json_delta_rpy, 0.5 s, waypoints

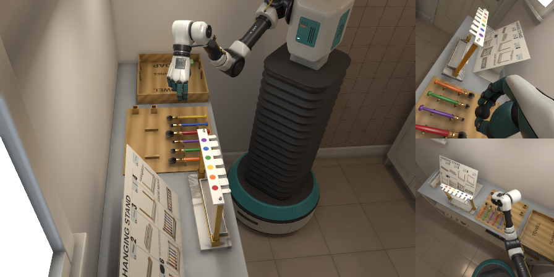R 609 -210 243, -1 1 -100, 85 53 -1, 20, tips 14 29 124, 24 64 125, 6 65 125, -10 43 56, -22 42 51. Base. Camera 1431 471 1016, -61 -41 -68, -60 79 6

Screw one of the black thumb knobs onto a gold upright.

{"arm": {"position": {"x": 63.9, "y": 23.1, "z": 51.6}, "rotation": {"roll": 0.0, "pitch": -0.7, "yaw": 13.9}, "grip": 0.06, "thumb": {"thumb_x": 1.4, "thumb_y": 12.0, "thumb_z": -3.0}, "index": {"index_x": -1.1, "index_y": -6.9, "index_z": -1.9}, "middle": {"middle_x": -0.5, "middle_y": -4.4, "middle_z": -1.8}, "ring": {"ring_x": -0.1, "ring_y": 0.3, "ring_z": -0.3}, "little": {"little_x": 0.7, "little_y": -0.8, "little_z": 0.8}}, "base": {"forward": -0.4, "left": -0.4, "turn_left": -0.1}}
